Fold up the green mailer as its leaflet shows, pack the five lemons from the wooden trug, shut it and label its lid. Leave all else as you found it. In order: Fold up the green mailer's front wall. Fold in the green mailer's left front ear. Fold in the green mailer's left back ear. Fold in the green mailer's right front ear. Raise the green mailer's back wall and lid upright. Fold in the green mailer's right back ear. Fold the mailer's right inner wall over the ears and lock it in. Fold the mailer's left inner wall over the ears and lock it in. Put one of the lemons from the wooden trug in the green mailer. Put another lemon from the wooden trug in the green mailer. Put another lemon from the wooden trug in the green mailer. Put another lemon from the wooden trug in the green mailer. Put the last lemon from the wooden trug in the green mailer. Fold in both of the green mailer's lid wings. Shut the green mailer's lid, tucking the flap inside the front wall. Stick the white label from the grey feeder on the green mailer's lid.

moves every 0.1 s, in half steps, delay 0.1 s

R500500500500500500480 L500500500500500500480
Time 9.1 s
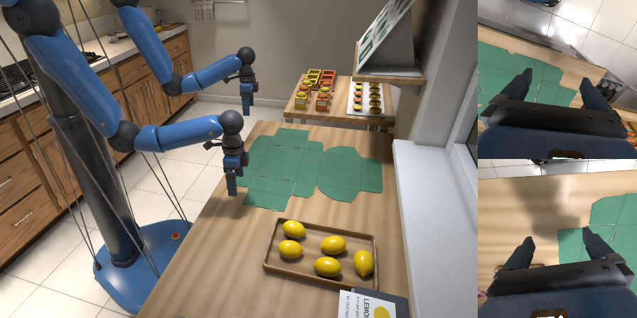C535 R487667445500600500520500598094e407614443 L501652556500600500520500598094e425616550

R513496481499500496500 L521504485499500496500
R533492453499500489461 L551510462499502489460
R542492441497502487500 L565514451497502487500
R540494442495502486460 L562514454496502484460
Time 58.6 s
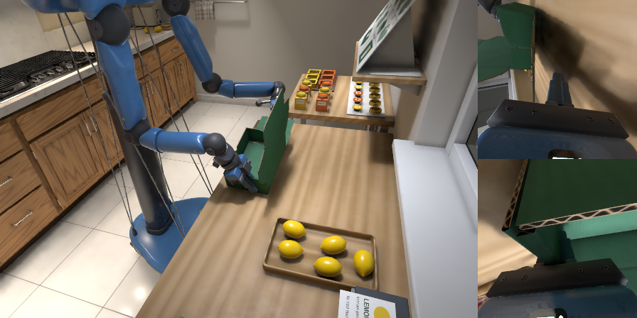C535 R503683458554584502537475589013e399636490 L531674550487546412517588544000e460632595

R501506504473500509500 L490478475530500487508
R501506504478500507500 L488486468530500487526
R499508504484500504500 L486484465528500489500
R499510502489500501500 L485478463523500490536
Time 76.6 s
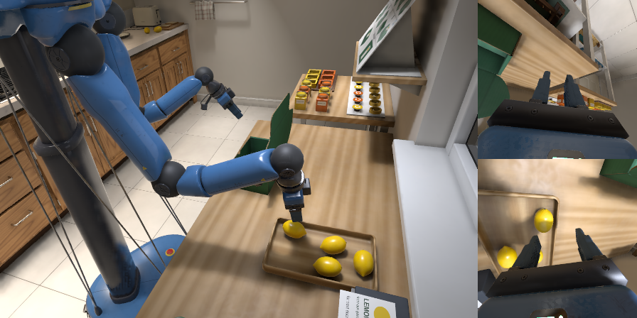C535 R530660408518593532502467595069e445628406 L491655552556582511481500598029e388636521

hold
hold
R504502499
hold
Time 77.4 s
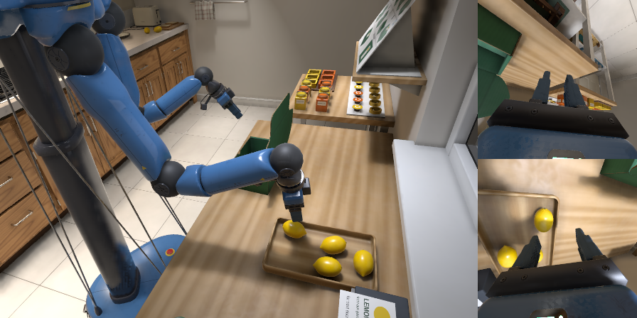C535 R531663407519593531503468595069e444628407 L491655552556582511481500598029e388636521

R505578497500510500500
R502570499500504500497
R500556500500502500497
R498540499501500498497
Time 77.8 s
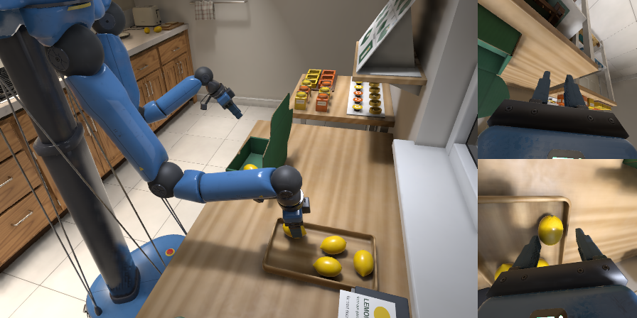C535 R532678407520593531508467594067e442629407 L491655552556582511481500598029e388636521

R498522499501500498497
hold
R500500500500500500497
hold
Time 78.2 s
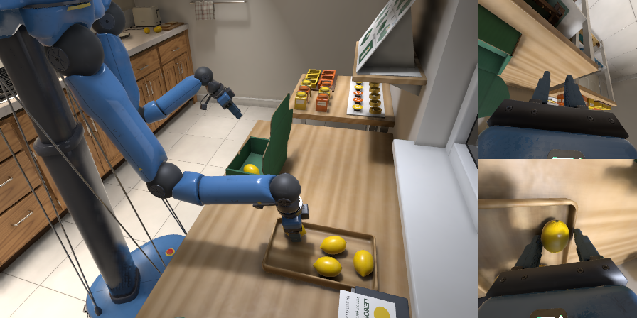C535 R531681407520593531508467594061e442629407 L491655552556582511481500598029e388636521

R500500500500500500497
hold
R500498500500500500497
hold
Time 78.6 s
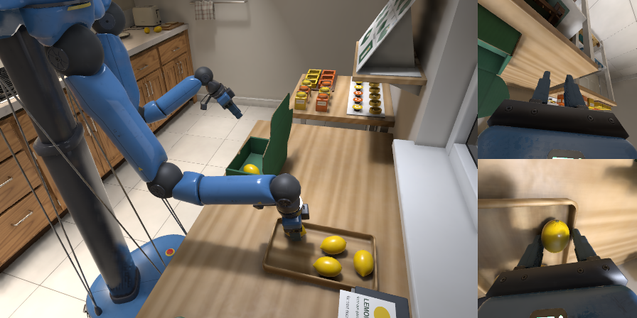C535 R531681407520593531508467594055e442629407 L491655552556582511481500598029e388636521

R500498500500500500497
R498496499
R498496499500500500497
hold
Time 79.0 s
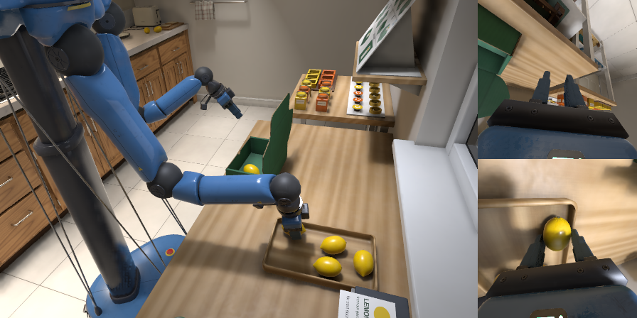C535 R531681407520593531508467594050e442629407 L491655552556582511481500598029e388636521

R500500500500500500497
hold
R496472499500500500497
R492424498500502500497
R469404498498504499497
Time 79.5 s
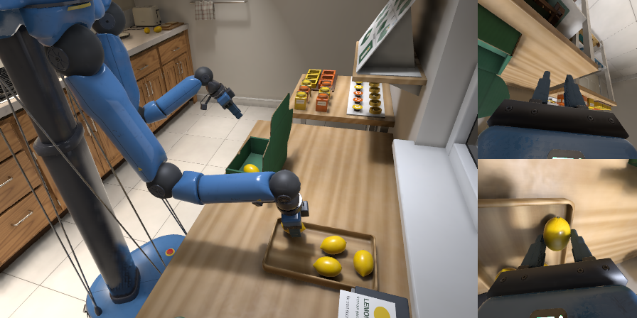C535 R531673407520593531508467594049e441629407 L491655552556582511481500598029e388636521

R435416504494504498497
R409438515492506498497
R401456532492508498497
R406468560490510499497
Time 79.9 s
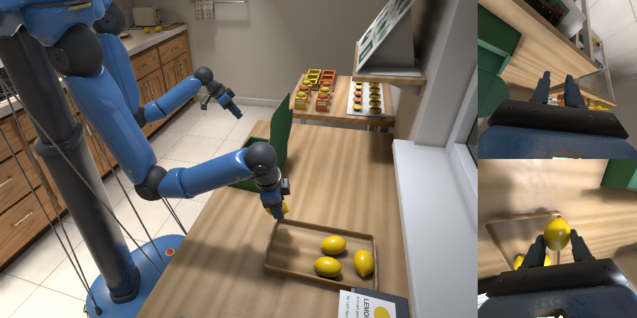C535 R516659409523594526512471595049e432633409 L491655552556582511481500598029e388636521

R420476593490510499497
R436484616488510499497
R450490625486512498497
R463492633486514496497
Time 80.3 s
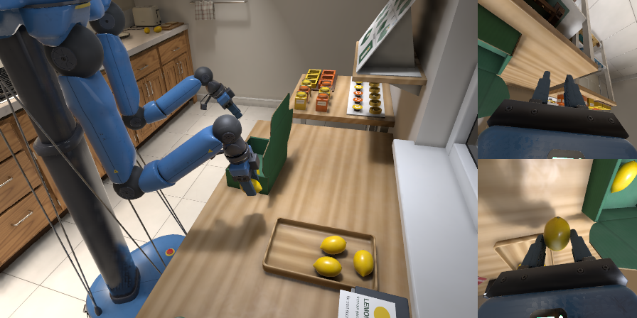C535 R498654434527596512520482596048e413636416 L491655552556582511481500598029e388636521

R473494635488514497497
R487496637488512497497
R499502638488512497497
R516508637488512497497
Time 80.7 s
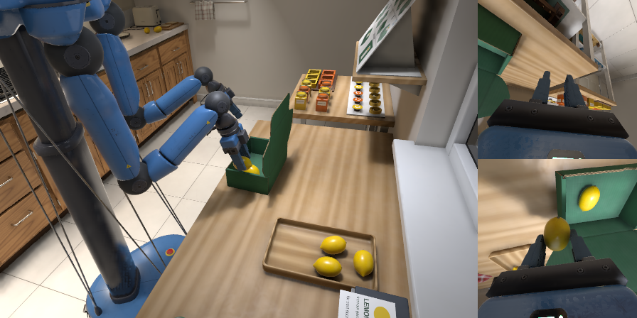C535 R495654463530595499530491595048e420635423 L491655552556582511481500598029e388636521

R533514635490510497497
R545522628490510497497
R548532614492508498497
R541548589494506498497
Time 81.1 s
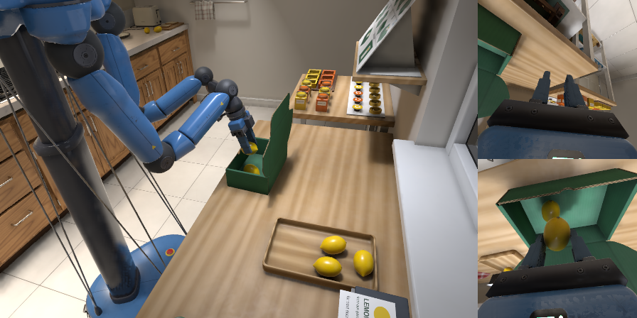C535 R504659491531594489538499593048e433628442 L491655552556582511481500598029e388636521

R527568555496504499497
R512582526501502498497
R504592509
R499574502502498499512
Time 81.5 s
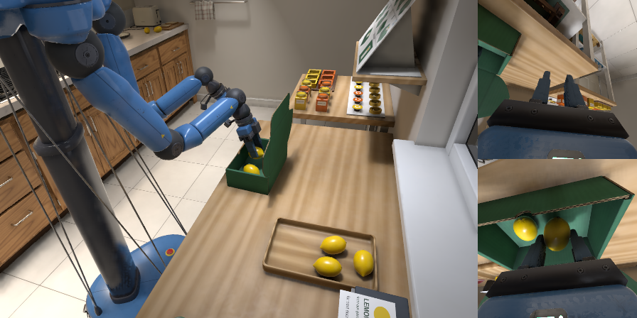C535 R508677498531594486540500592048e436626447 L491655552556582511481500598029e388636521

R498534499
R498508499500500500500
hold
hold
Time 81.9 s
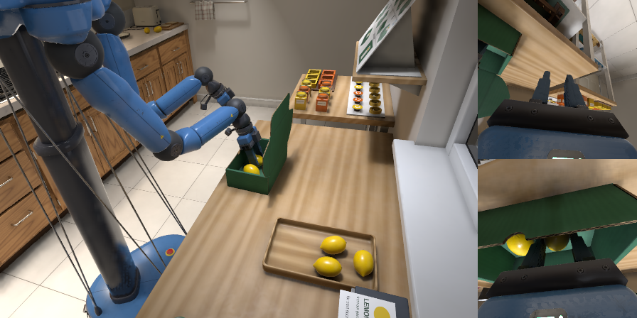C535 R508681498532594487539500592052e436626447 L491655552556582511481500598029e388636521

R500500500
hold
hold
R493448502
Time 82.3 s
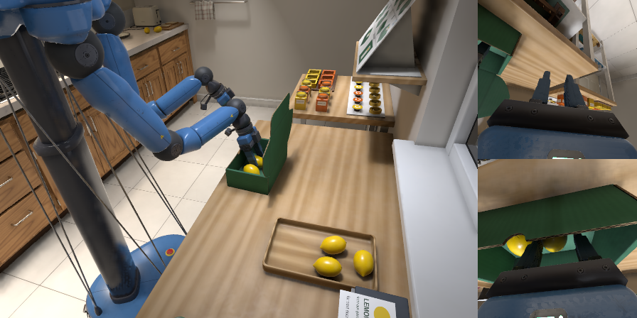C535 R508681498532594487539500592060e436626447 L491655552556582511481500598029e388636521

R484402498
R462408478500498500500
R439438449499494502500
R420464421499492504500
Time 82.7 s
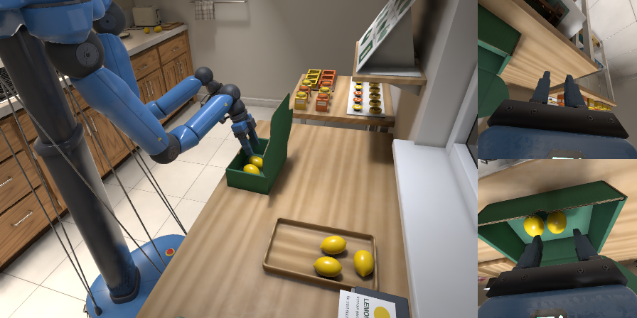C535 R502664495532594488538499593060e434627445 L491655552556582511481500598029e388636521

R413486398501492504503
R431496378501490504500
R457500367498490506500
R487500362498488506500
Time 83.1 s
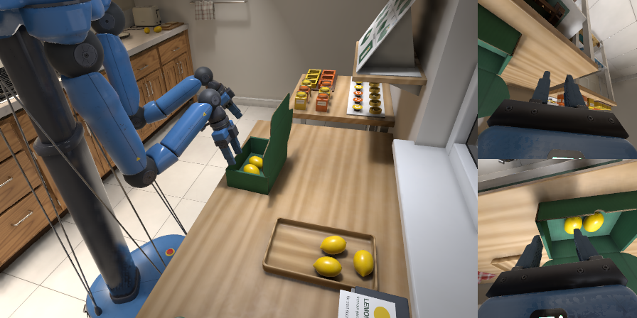C535 R485661468530595491530500595063e415636422 L491655552556582511481500598029e388636521

R516500361498488506500
R536502363498488506500
R550500366500486506503
R563500372500486506500
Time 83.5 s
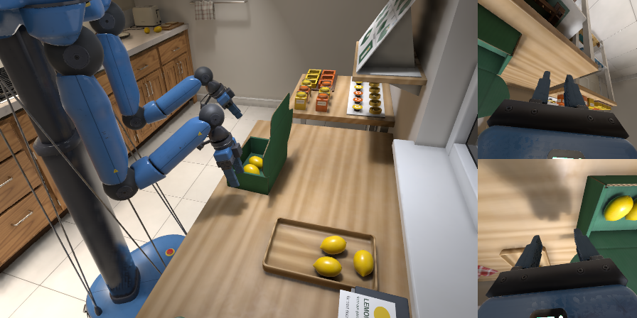C535 R490661442526596494521500598067e408636415 L491655552556582511481500598029e388636521

R578500378498486506500
R591500390499486504500
R601498398499488504500
R611498407499488504500
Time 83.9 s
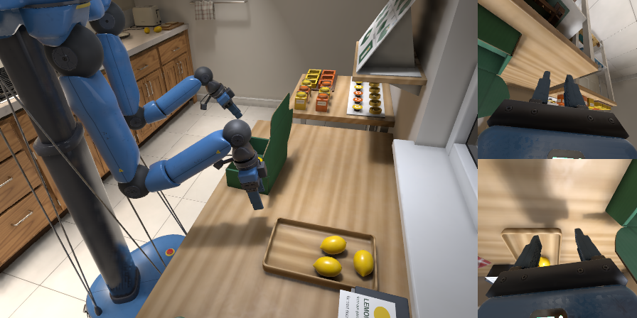C535 R511661414522598498509500600066e424635415 L491655552556582511481500598029e388636521

R619498418499488504500
R625498427499490504500
R628498437499490504500
R626496446499492502500
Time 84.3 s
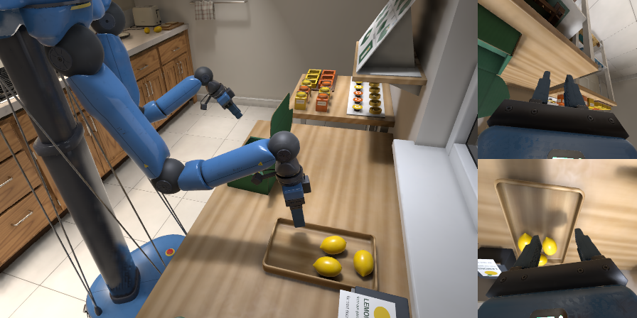C535 R538662397518598500500500600066e451625409 L491655552556582511481500598029e388636521

R619496455500494500500
R580496471500496500500
R532496488
R505496497499500498500
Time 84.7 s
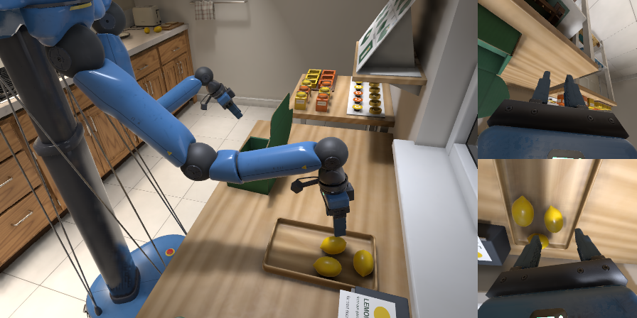C535 R555661391516599501497499600066e467614404 L491655552556582511481500598029e388636521

hold
R500500500501500498497
R503526497500506500497
R504560493500516500500
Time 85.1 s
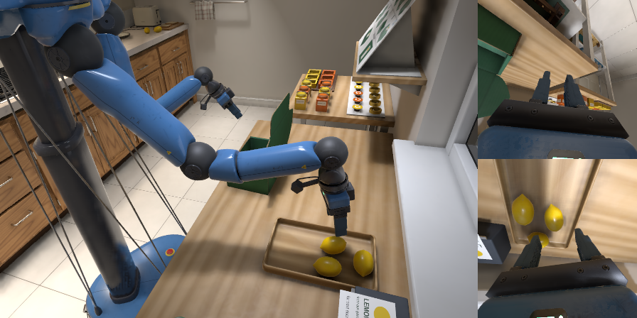C535 R555663391517598500499500600066e467613404 L491655552556582511481500598029e388636521

R503574495500514500500
R501572496500506500497
R498558499
R498544499499500498497
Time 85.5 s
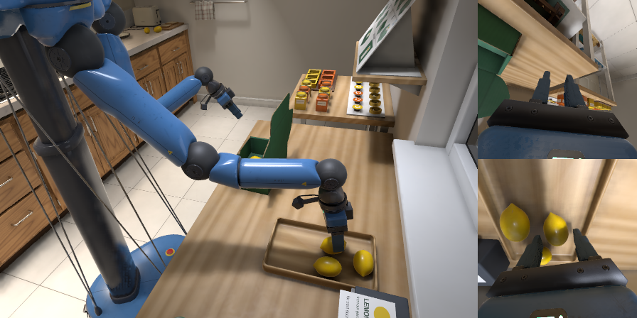C535 R556679390517599500506499600060e468613404 L491655552556582511481500598029e388636521

R500528500
R499510502500500500497
R500500500
R500500500500500500497
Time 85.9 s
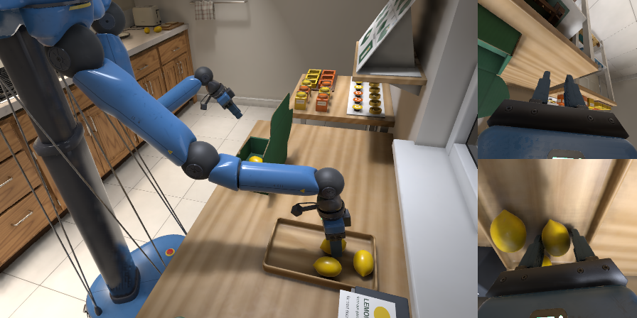C535 R556683390517598499506500600054e468613404 L491655552556582511481500598029e388636521

hold
R498498499500500500497
hold
R500498500500500500497
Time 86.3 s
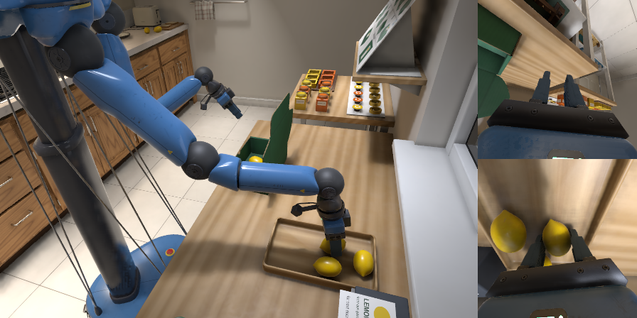C535 R556683390517598499506500600049e468613404 L491655552556582511481500598029e388636521

R500468500500502494500
R496426501498504483497
R489406501496504476497
R475408508495506472497
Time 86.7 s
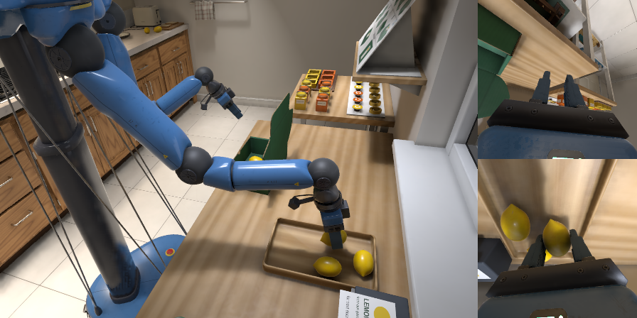C535 R555672390526597498508500600048e463617405 L491655552556582511481500598029e388636521

R463414513496510468497
R455416515497512466497
R441410522499514465497
R426402530501518465497
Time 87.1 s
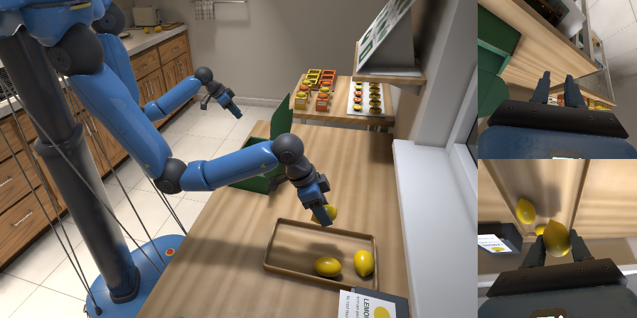C535 R544650393551585491517500599048e441630410 L491655552556582511481500598029e388636521

R416402542504518468497
R413408556510516472497
R412424574514510477497
R414440591517506482497
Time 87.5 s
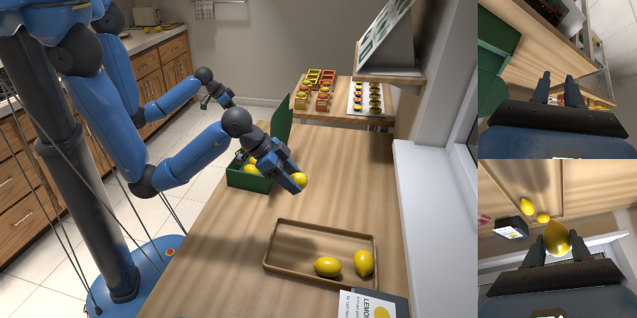C535 R528632403566574489527491596047e426634414 L491655552556582511481500598029e388636521

R419458605518500488497
R421474618518494494497
R428492624518490501497
R435510628517488507497
